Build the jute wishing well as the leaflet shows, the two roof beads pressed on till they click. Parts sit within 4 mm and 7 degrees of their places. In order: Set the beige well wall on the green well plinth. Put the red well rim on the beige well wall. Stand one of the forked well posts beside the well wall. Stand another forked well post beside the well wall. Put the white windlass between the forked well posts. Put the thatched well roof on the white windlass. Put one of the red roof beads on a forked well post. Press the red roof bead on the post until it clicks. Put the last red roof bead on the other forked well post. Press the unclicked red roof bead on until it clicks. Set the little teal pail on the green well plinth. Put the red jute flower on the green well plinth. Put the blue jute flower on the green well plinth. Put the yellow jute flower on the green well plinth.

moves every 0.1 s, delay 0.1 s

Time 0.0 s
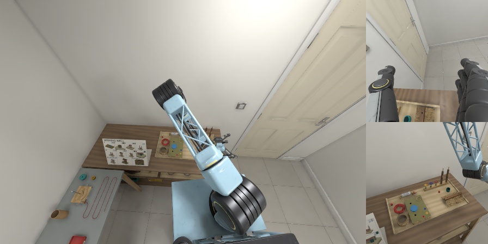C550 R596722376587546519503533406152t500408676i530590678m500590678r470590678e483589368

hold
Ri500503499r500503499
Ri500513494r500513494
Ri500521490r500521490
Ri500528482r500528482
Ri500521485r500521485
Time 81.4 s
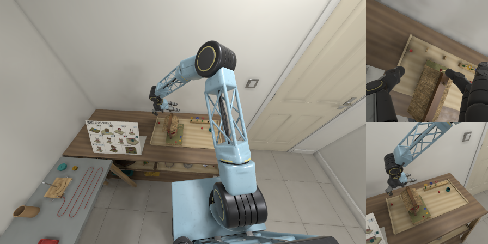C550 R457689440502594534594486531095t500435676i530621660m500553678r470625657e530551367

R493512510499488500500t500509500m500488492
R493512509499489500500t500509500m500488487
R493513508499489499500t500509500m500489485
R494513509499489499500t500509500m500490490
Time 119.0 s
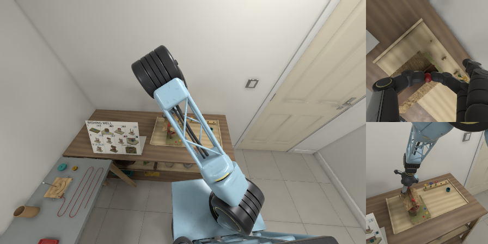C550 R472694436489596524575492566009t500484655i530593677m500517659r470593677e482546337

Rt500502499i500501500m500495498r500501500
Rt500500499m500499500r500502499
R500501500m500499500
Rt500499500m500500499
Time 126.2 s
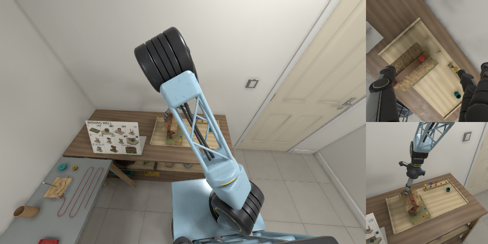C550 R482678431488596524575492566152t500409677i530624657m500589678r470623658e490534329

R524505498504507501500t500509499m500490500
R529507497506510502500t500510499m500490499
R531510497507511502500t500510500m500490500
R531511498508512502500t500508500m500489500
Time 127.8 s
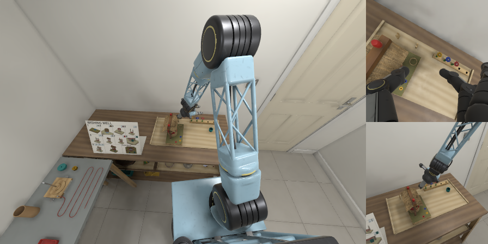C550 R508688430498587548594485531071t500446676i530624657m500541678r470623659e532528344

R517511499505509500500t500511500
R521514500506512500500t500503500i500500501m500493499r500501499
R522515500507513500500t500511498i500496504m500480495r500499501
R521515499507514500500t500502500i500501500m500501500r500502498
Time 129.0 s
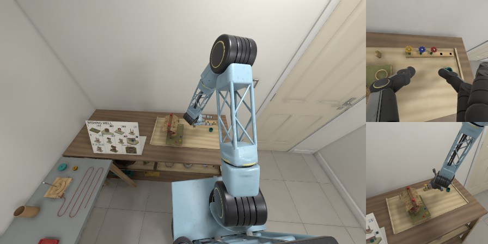C550 R534706429529577557595483474057t500459676i530623659m500539678r470622659e541545363

R522515499501515500500
R523516499500515500500
R524516500500515501500
R524516499500515501500
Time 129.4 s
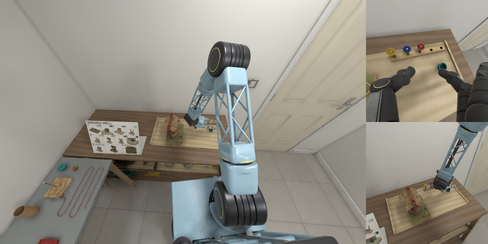C550 R543712429541576550587483455057t500459676i530623659m500539678r470622659e541551368

R525516499500515502500
R527517499499515502500
R529518500499514502500
R529518499499513503500
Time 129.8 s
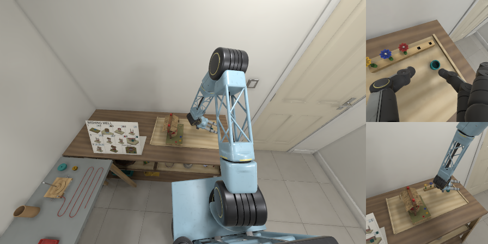C550 R554719429549578540576485437057t500459676i530623659m500539678r470622659e545557372

R527517499500512503500
R522514499500510502500
R514511499500506501500
R508506500500503501500
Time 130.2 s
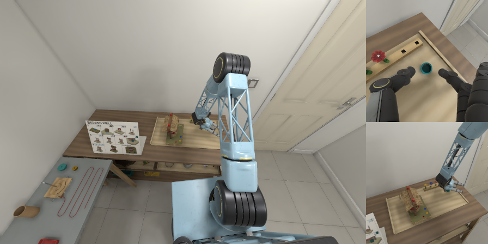C550 R564726428551580532566487426057t500459676i530623659m500539678r470622659e550562375

R505503500
R503502500500501500500
hold
hold
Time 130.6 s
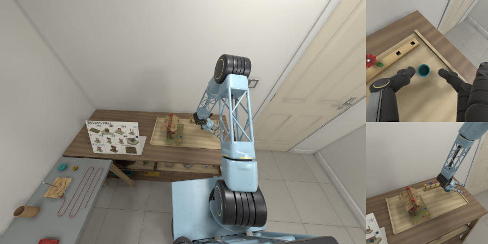C550 R566727428552580531564488424057t500459676i530623659m500539678r470622659e550563376

hold
hold
R500507501t500503500i500502498m500497500r500502498
R501514503500500501500t500505500m500495500
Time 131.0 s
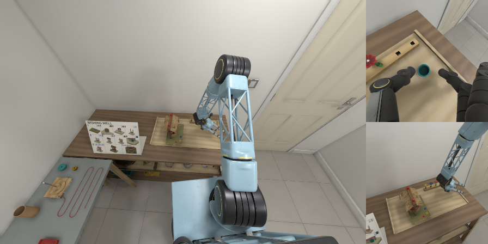C550 R566728429552580531564488424057t500459676i530623659m500539678r470622659e551564377

R502522504
R504523504t500505500m500495500r500503497
R503520502t500505500m500495500
R502514502t500505500m500495500
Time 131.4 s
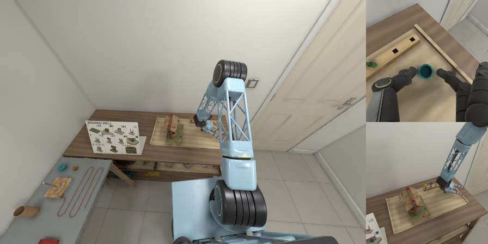C550 R567737430551580530564488424045t500464676i530622659m500533678r470621661e551571380

Rt500505500m500495500
R501502500t500505500m500495500
Rt500505500m500495500
Rt500505500m500495500
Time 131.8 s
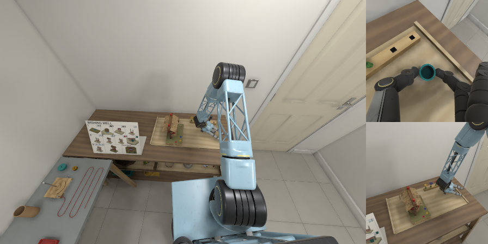C550 R568739430551580531564488424036t500469676i530622659m500528678r470621661e551573381

Rt500502499i500502498m500496499
Rt500505498i500499500m500491497r500501499
Rt500509497i500495504m500485495r500497503
Ri500493506r500493505
R499499500t500510497i500494505m500486496r500492506
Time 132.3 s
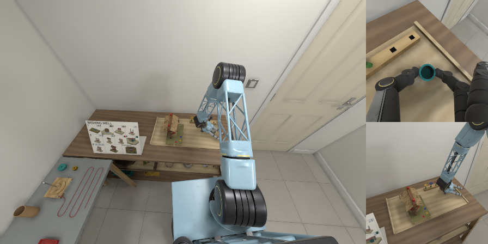C550 R568739430551580531564488424033t500470676i530616664m500526678r470618663e551573381

R497492500500499500500i500495503r500493505
R494485501500496500500i500495503r500492505
R485484501500490500500i500497502r500492505
R478488501500484500500
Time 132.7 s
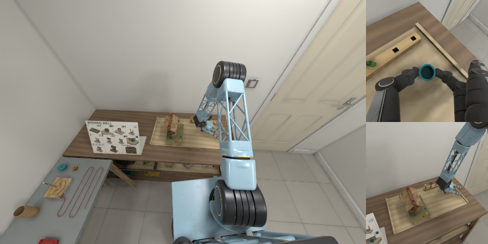C550 R566735430550580533567488427033t500470676i530605672m500526678r470609669e550569379

R474492502500481500500r500493504
R475493502500480500500
R476495502500480500500
R477495502500480500500r500496502
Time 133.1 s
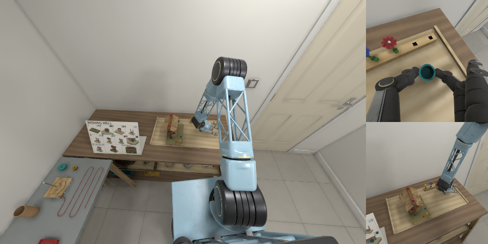C550 R555732431540580545584488447033t500470676i530605672m500526678r470601674e548565377

R479495501500480501500
R480495501500480501500
R481496501500480501500r500498501
R481496502500480500500
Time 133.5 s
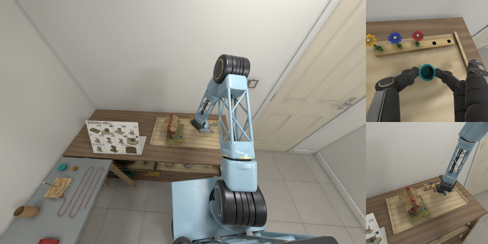C550 R546730432525580554596488473033t500470676i530606672m500526678r470599675e551562376

R482496501500480500500
R482495501500480501500
R483495501500480501500
R483495501500480501500
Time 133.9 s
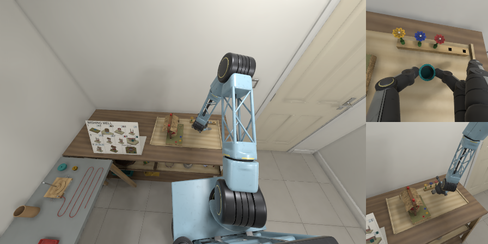C550 R538728433509581558599488502033t500470676i530606672m500526678r470598676e557561374

R482496501500480501500
R482496502501480501500
R483496502500479501500
R482495502500479501500
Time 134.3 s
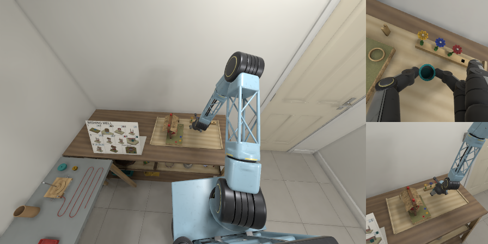C550 R530726433492580559595488530033t500470676i530606672m500526678r470597676e564561373

R482495502500480501500
R481496501500480501500
R481497501500480501500
R480497501500480501500
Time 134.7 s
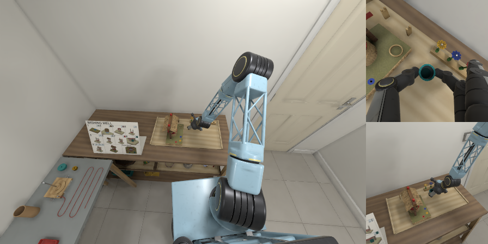C550 R521725433475581554582488556033t500470676i530606672m500526678r470597676e573561372

R480498502500480501500
R479500502500480501500
R478502502500479501500
R476504502500479501500
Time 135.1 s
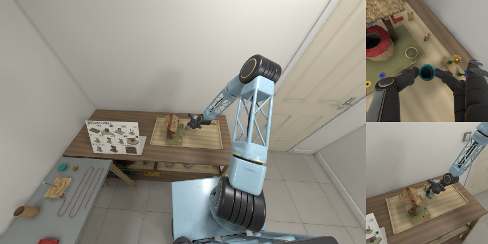C550 R512724433461580545563488577033t500470676i530606672m500526678r470597676e582566372

R475507503500481501500
R476508504500483501500
R481508503499486500500
R489507502500491500500
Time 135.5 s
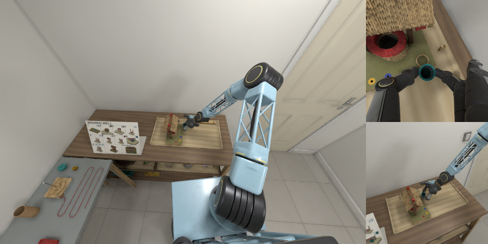C550 R502727434450580533541488591033t500470676i530606672m500526678r470597676e590576375

R494505500500496501500
R497503500500498501500
hold
hold
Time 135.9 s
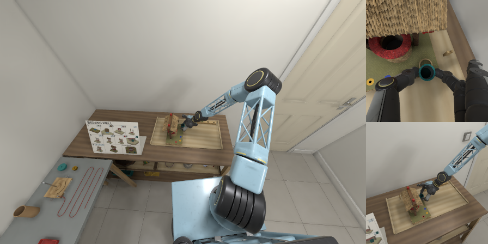C550 R500729434448580529535488593033t500470676i530606672m500526678r470597676e592580376

R500500500
hold
hold
hold
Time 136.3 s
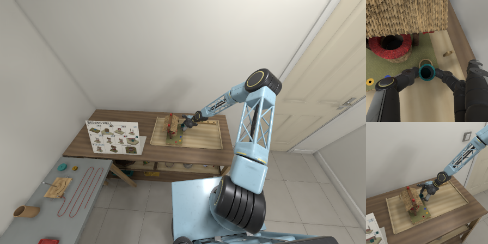C550 R500729434448580529535488593033t500470676i530606672m500526678r470597676e592580376

hold
hold
hold
hold
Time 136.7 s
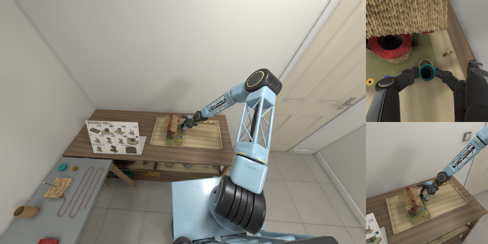C550 R500729434448580529535488593033t500470676i530606672m500526678r470597676e592580376

hold
hold
hold
R499500500
R497500501
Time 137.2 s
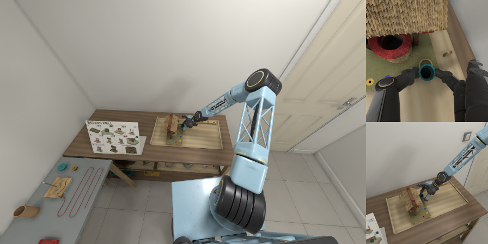C550 R500729434448580529535488593033t500470676i530606672m500526678r470597676e592580376

R495501502
R494501502
R494501502
R494500502
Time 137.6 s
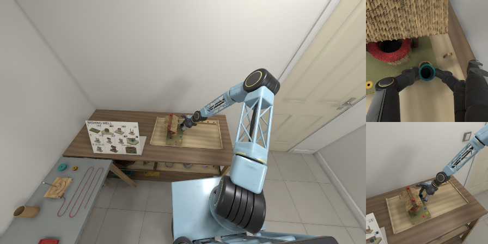C550 R498729435448580529535488593033t500470676i530606672m500526678r470597676e590581377

R494501502
R494501502
R495501503
R495500503
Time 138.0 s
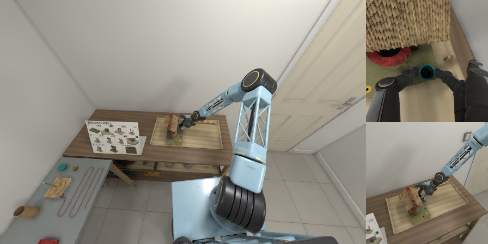C550 R495730436448580529535488593033t500470676i530606672m500526678r470597676e588581378

R496502502
R498505500
R500506499
R501506499
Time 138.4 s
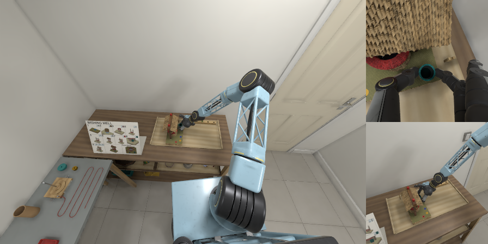C550 R494731437448580529535488593033t500470676i530606672m500526678r470597676e587582379

R500506500
R500507500
R500506500
R500499500
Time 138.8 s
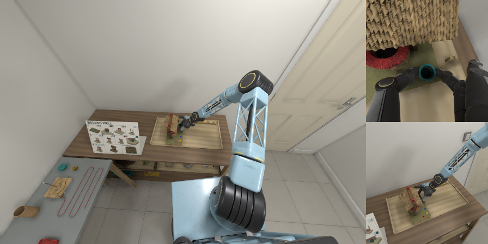C550 R494733437448580530535488593033t500470675i530606672m500526678r470597676e587584380

R500499500
R500500500
hold
hold
hold
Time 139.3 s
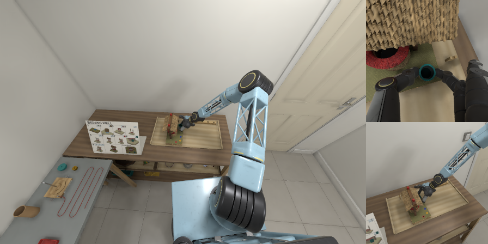C550 R494733437448580530535488593033t500470675i530606671m500526678r470596676e586584379

R501501500t500508498i500502499m500489497r500499500
Rt500503499i500501500m500496499
Rt500499500m500501500r500501500
R500500500r500501500
Rt500499500i500499500
Rt500499500m500501500
Rt500497500m500502500
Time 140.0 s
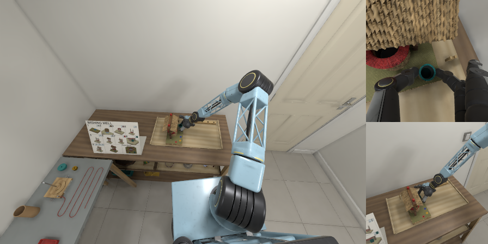C550 R494733437448580529535488593036t500469675i530602674m500528678r470597676e586584379

Rt500493500i500508495m500508500r500507496
Rt500487500i500511493m500511500r500515491
Rt500486500i500516489m500509500r500520487
Rt500487500i500510493r500519487
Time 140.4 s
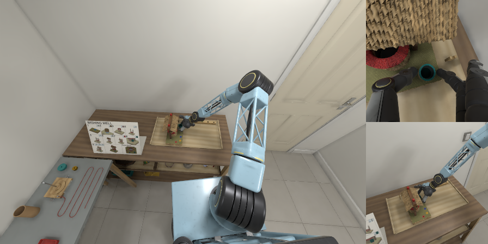C550 R494733437448580529535488593056t500459675i530610669m500538678r470613667e586584379

R500499499t500497501i500516487m500498500r500515488
R502491497t500507501m500493500
R506479495501502500500t500511501m500490500
R515469488502507502500t500512500m500488500
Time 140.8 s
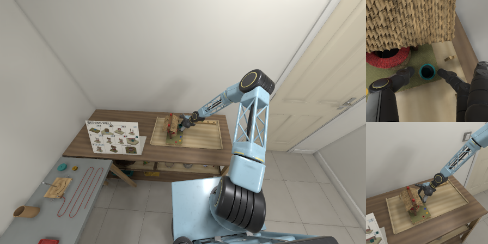C550 R495729435448580530536488593049t500461676i530621661m500533678r470620661e587580377

R525465482504512503500t500511500m500490500
R538473482505515504500t500507500m500495500
R546484488505517505500t500505500m500496500
R550496496505518505500t500505500m500498500
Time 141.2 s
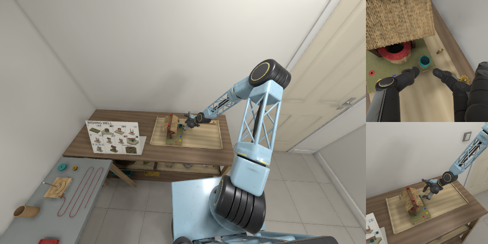C550 R510718430452575545554485583031t500471676i530621660m500524678r470620661e594567369

R550503503505519505500t500503499i500503497m500495499r500504496
R547508507505519505500t500501500m500499500r500505495
R545511511505519505500t500501500m500499500
R546514513506518505500t500501500i500505496m500502500r500503497e522522499
